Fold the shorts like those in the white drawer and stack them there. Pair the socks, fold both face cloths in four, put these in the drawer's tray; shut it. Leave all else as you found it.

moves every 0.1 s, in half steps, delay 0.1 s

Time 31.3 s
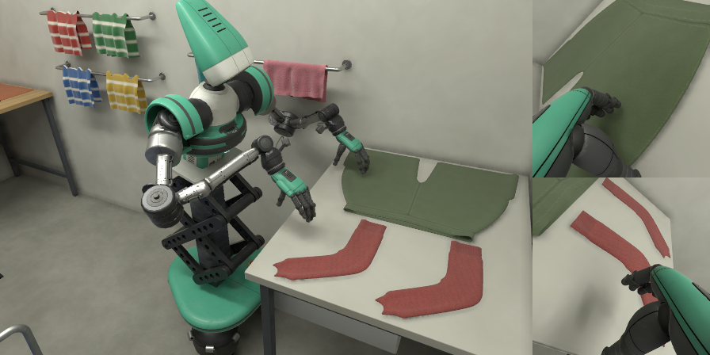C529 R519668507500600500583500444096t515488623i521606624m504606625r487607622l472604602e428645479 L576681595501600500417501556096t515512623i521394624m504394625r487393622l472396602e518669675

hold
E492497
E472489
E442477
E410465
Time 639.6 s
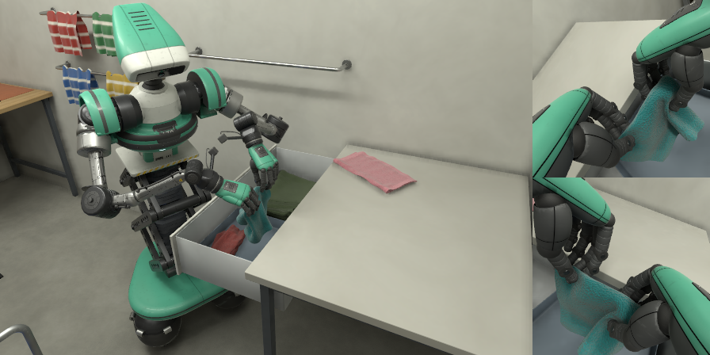C529 R482674524526590534594485469017t516532624i521564625m504563625r487559622l473561609e367665517 L494667540499600500442499581003t520460623i523441626m504444625r487449622l473447610e504656633

hold
hold
hold
hold
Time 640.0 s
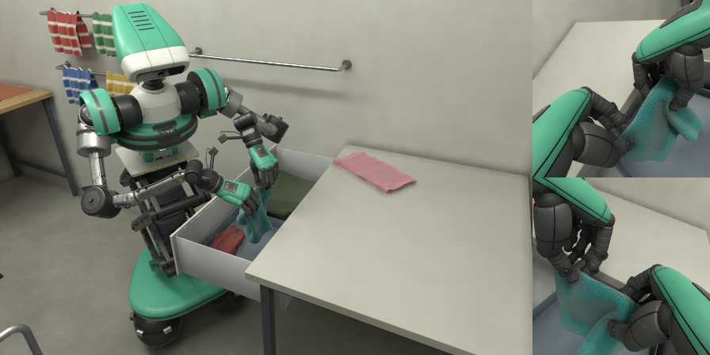C529 R482674524526590534594485469017t516532624i521564625m504563625r487559622l472561609e367665517 L494667540499600500442499581003t520460623i523441626m504444625r487449622l473447610e504656633

hold
hold
hold
hold
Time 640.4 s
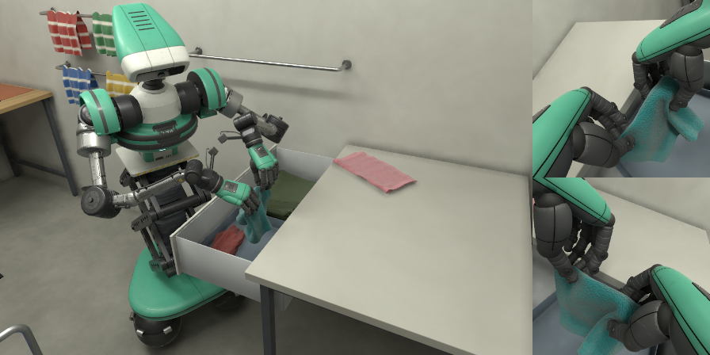C529 R482674524526590534594485469017t516532624i521564625m504563625r487559622l472561609e367665517 L494667540499600500442499581003t520460623i523441626m504444625r487449622l473447610e504656633

hold
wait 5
R498498499499500502500
R498498499496502502500t499502500
R498498499493502503500
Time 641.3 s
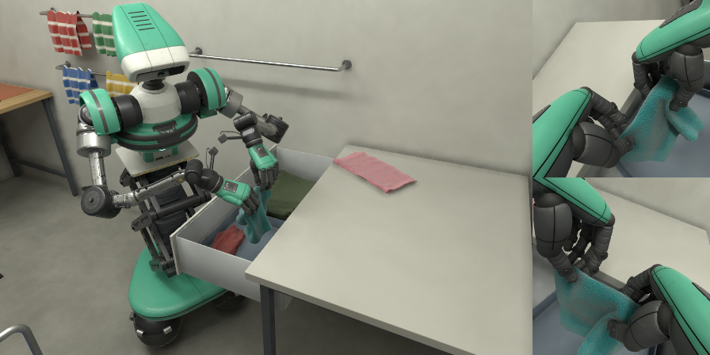C529 R482674524525591533594486468017t516532624i521564625m504563625r487559622l472561609e367665517 L494667540499600500442499581003t520460623i523441626m504444625r487449622l473447610e504656633

R497498498492504504500
R498498496494504505500r500499500l500499500
R498496496494502505500
R497496498491502506500
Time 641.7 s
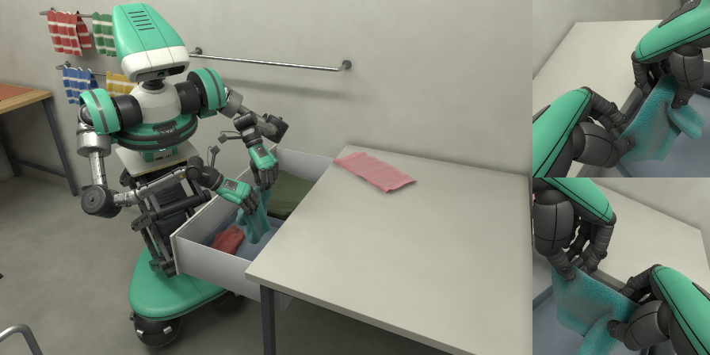C529 R482674523523593529594487467016t516532624i521563625m504563625r487559622l472560609e368664516 L494667540499600500442499581003t520460623i523441626m504444625r487449622l473447610e504656633

R497496498491504506500
R497496498492504504500
R497496498492504504500
R498498496492502504500
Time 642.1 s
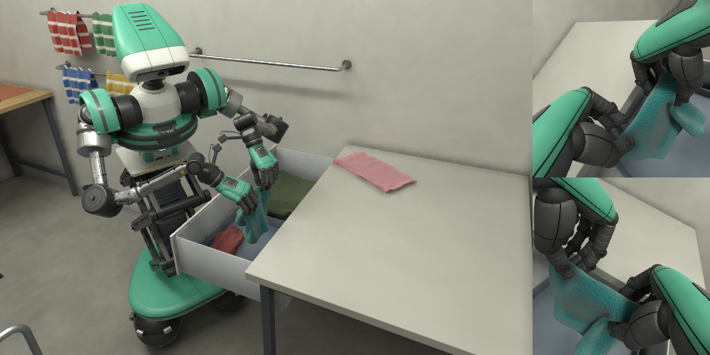C529 R481673522520595522593488465016t516532624i521563625m504563625r487558622l472560609e369663515 L494667540499600500442499581003t520460623i523441626m504444625r487449622l473447610e504656633

R500498497492502504500
R498498499492502504500
R498498499495502504500
R498498499
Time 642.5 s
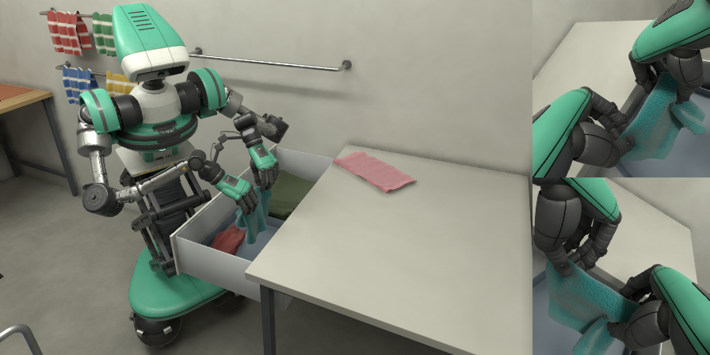C529 R480673521517597516593489465015t516532624i521563625m504563625r487558622l472560609e370662515 L494667540499600500442499581003t520460623i523441626m504444625r487449622l473447610e504656633

hold
hold
hold
hold
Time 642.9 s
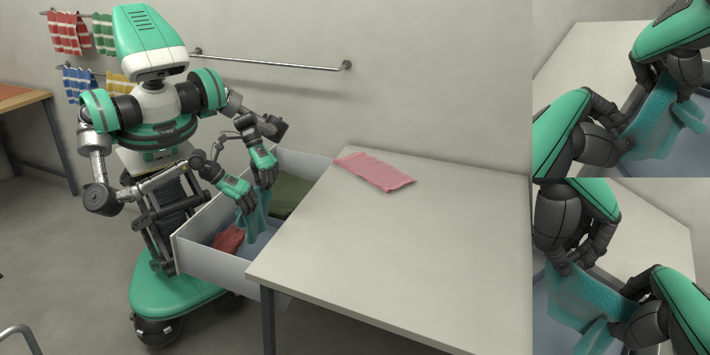C529 R480673521517597516593490464015t516532624i521563625m504563625r487558622l472560609e371661515 L494667540499600500442499581002t520460623i523441626m504444625r487449622l473447610e504656633

hold
R500498500501500498500
R500498503504500498500t499499500i500501500m500501500r500503500l500504500e498496496
R500498503t499497500i500502500m500502500r500506500l500507500
R500498503503500500500t499496500r500507500l500507500
R500498503503500500500i500501500
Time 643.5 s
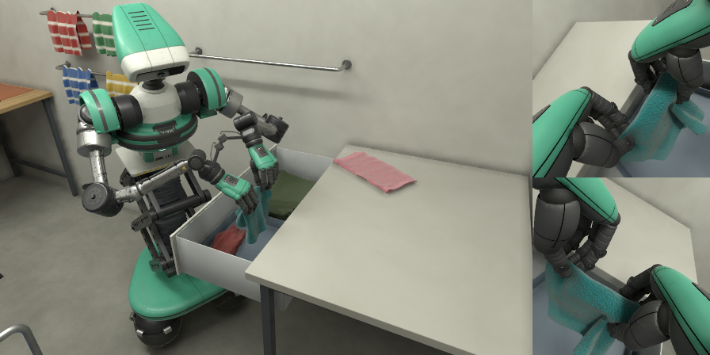C529 R480673522518597518593489464019t515530624i521564625m504564625r487563622l472565609e370661514 L494667540499600500442499581002t520460623i523441626m504444625r487449622l473447610e504656633

hold
hold
R500500500
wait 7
R498498499t500499500i500502500m500502500r500501500l500502500
R496496499t500497500i500503500m500503500r500503500l500503500
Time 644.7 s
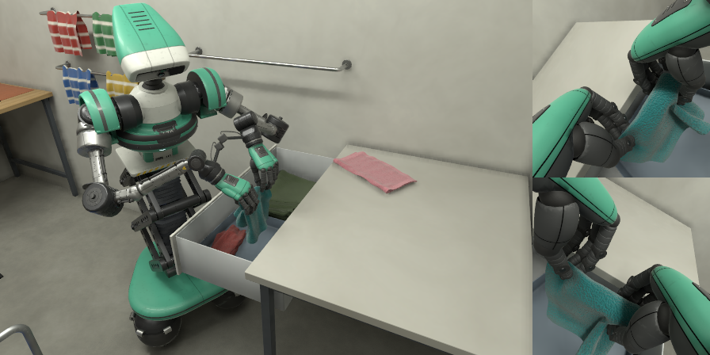C529 R481673522518597519593490464022t515528624i521565625m504565625r487566622l472567609e370661514 L494667540499600500442499581002t520460623i523441626m504444625r487449622l473447610e504656633

R496496499m500503500l500503500
hold
R498498499
hold
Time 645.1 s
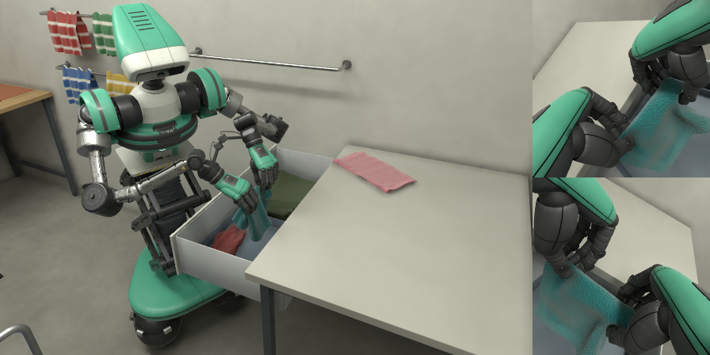C529 R480672522518597519593490464028t515525624i521568625m504568625r487569622l472571609e370661514 L494667540499600500442499581002t520460623i523441626m504444625r487449622l473447610e504656633

hold
hold
hold
hold
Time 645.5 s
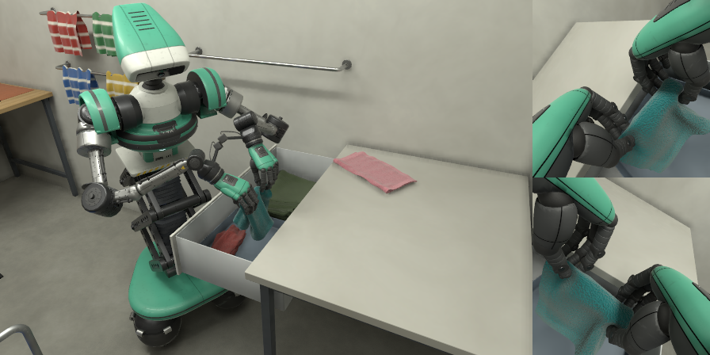C529 R480672521518597519593490464028t515525624i521568625m504568625r487569622l472571609e370661514 L494667540499600500442499581002t520460623i523441626m504444625r487449622l473447610e504656633

hold
hold
hold
hold
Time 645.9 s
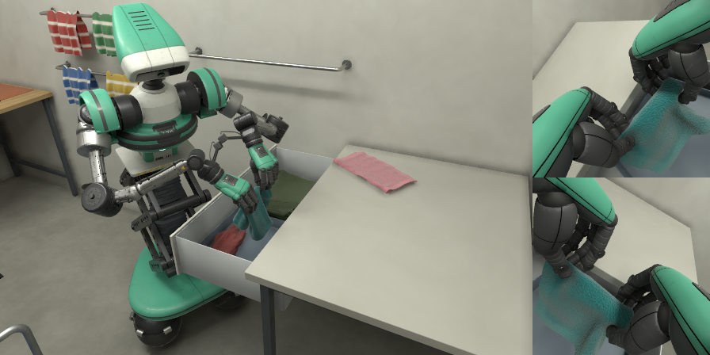C529 R480672521518597519593490464028t515525624i521568625m504568625r487569622l472571609e370661514 L494667540499600500442499581002t520460623i523441626m504444625r487449622l473447610e504656633

hold
hold
hold
hold
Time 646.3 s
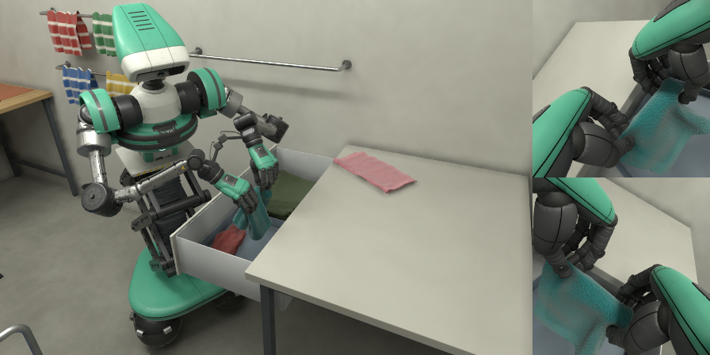C529 R480672521518597519593490464028t515525624i521568625m504568625r487569622l472571609e370661514 L494667540499600500442499581002t520460623i523441626m504444625r487449622l473447610e504656633

hold
hold
hold
hold
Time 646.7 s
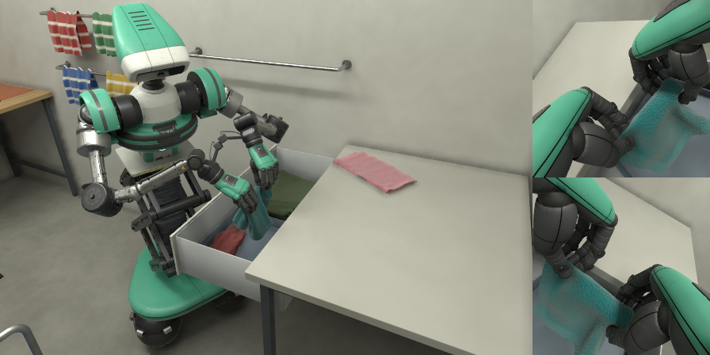C529 R480672521518597519593490464028t515525624i521568625m504568625r487569622l472571609e370661514 L494667540499600500442499581002t520460623i523441626m504444625r487449622l473447610e504656633

R502496501t500502500i500499500m500499500r500499500l500499500
R502494501t501503500r500494500l500495500
R502492501501500498500
R502492501t500503500m500499500l500495500
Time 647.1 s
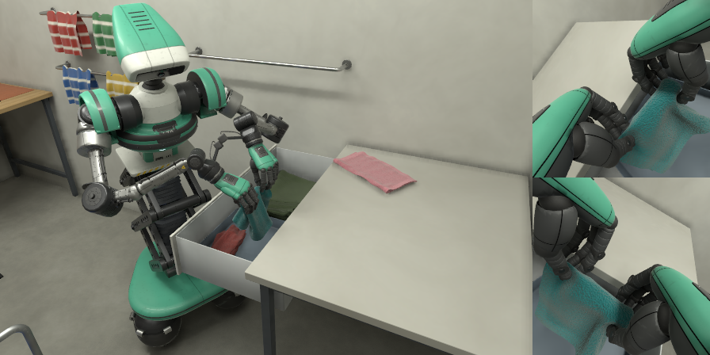C529 R480672522518597519593490464026t515526624i521567625m504568625r487567622l472569609e370661514 L494667540499600500442499581002t520460623i523441626m504444625r487449622l473447610e504656633

R503490500r500498499
R501488498i500499500m500499500
R501488498501500498500t500502500m500499500r500499500l500499500
R501490498r500499500
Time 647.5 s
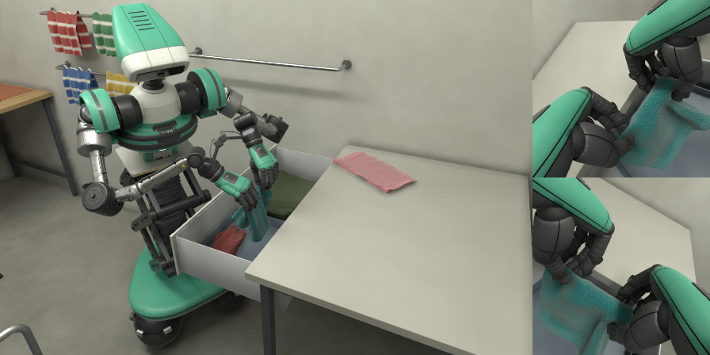C529 R481670521519596519593489464023t515529624i521567625m504567625r487562621l472564609e371660514 L494667540499600500442499581002t520460623i523441626m504444625r487449622l473447610e504656633

R500490500i500499500m500498500l500499500
R498492499r500498500l500498500
Ri500499500
Ri500499500
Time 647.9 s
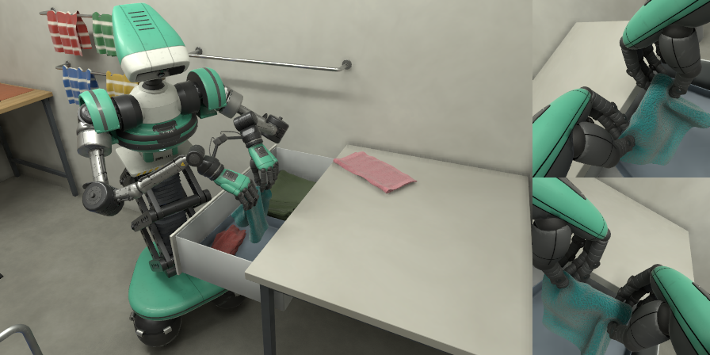C529 R481668521519596520593489464020t515530624i521566625m504565625r487561621l472563609e371660513 L494667540499600500442499581002t520460623i523441626m504444625r487449622l473447610e504656633

Rm500499500r500499500
hold
Rl500499500
Ri500499500
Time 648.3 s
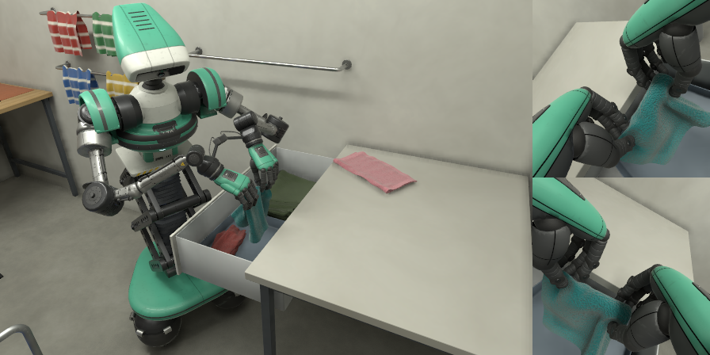C529 R481668521519596520593489464020t515530624i521565625m504564625r487559622l472562609e371660513 L494667540499600500442499581002t520460623i523441626m504444625r487449622l473447610e504656633

hold
Rr500499500
hold
Rm500499500
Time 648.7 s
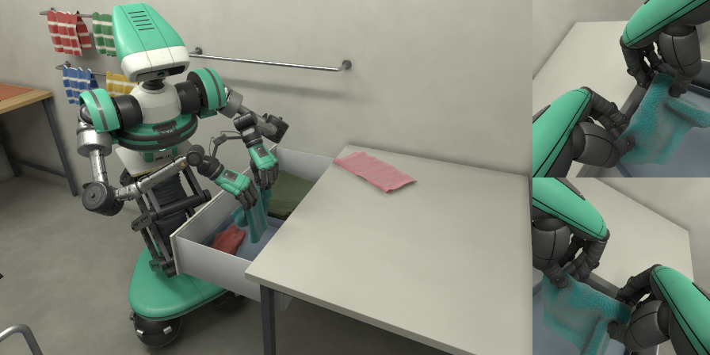C529 R481668521519596520593489464019t515530624i521564625m504564625r487559622l472561609e371660513 L494667540499600500442499581002t520460623i523441626m504444625r487449622l473447610e504656633

Rt500503500i500499500
R500500500502500501500t500505499i500497500m500498500
Rt500506498m500498499l500499500
R501498498502498501500t501505498i500497499m500497499r500499500
Rt501504499i500497499l500498500
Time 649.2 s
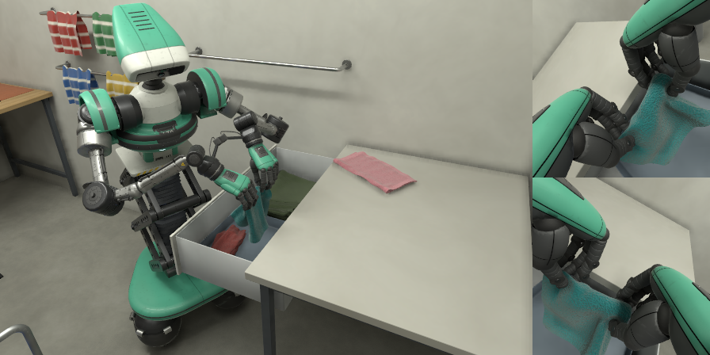C529 R481668521519596521593490464014t515534624i521562625m504562625r487558622l472560609e371660513 L494667540499600500442499581002t520460623i523441626m504444625r487449622l473447610e504656633

hold
hold
hold
hold
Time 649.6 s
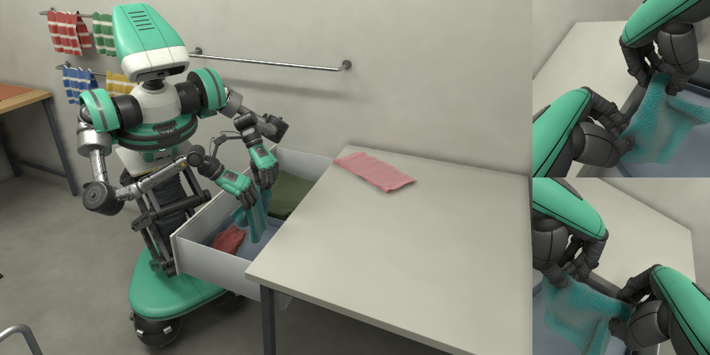C529 R481668521518596521593490465012t515534624i521561625m504561625r487558621l472559609e372659513 L494667540499600500442499581002t520460623i523441626m504444625r487449622l473447610e504656633

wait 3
R498500499497502500500
R498500496494502501500
R499500494493502503500
R499502494493500503500
R498502496493500503500
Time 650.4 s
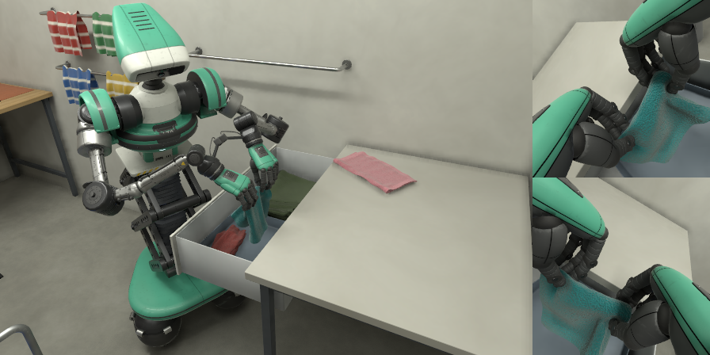C529 R481668520518597517593490464012t515534624i521561625m504561625r487558621l472559609e372659513 L494667540499600500442499581002t520460623i523441626m504444625r487449622l473447610e504656633

R496500495493502503500
R498498496494502501500
R500500497
hold
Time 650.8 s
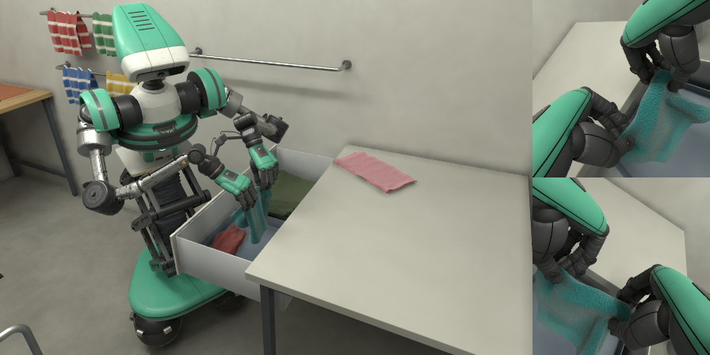C529 R480668519517598513593489464012t516534624i521561625m504561625r487558621l472559609e372658513 L493667540499600500442499581002t520460623i523441626m504444625r487449622l473447610e504656633

hold
hold
hold
hold
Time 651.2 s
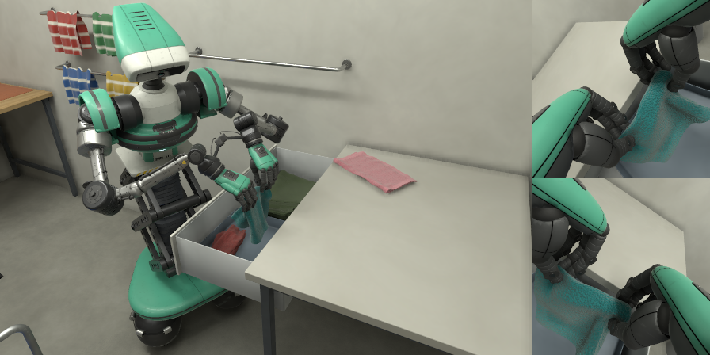C529 R480668519517598513593489464012t516534624i521561625m504561625r487558621l472559609e372658513 L493667540499600500442499581002t520460623i523441626m504444625r487449622l473447610e504656633

hold
hold
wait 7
R494504498 L493506500
R488512496502498501500 L486512500500498500500
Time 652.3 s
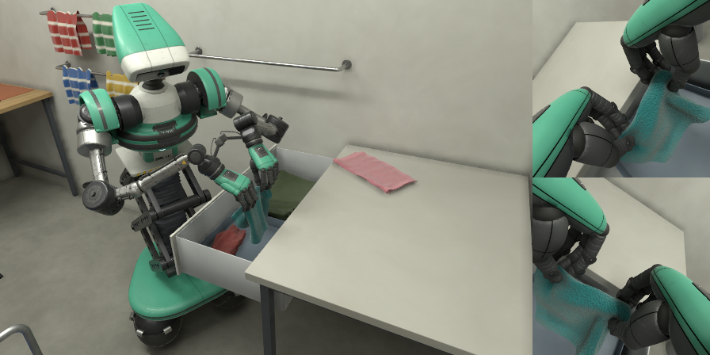C529 R480669519517598513593489464012t516534624i521561625m504561625r487558621l472559609e371659513 L493668540499600500442499581002t520460623i523441626m504444625r487449622l473447610e504656633

R482520495505496503500 L480520498501496498500e497504498
R479524495505496503500 L477524498500496497500e495506497
R479526495506496502500 L476526500498496499500
R481530496506496502500 L476530500500496500500
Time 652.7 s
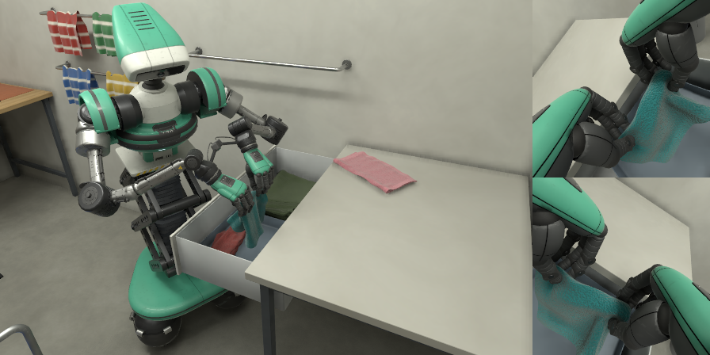C529 R477673518514598516594492466012t516534624i521561625m504561625r487558621l472559609e368660513 L489672540500600500440500580002t520460623i523441626m504444625r487449622l473447610e504657632

R484528498506496502500 L478528499500494500500
R484528501505496503500 L482530502500494500500
R486528502503496502500 L484530506
R489530505r500499500 L487530505500498500500
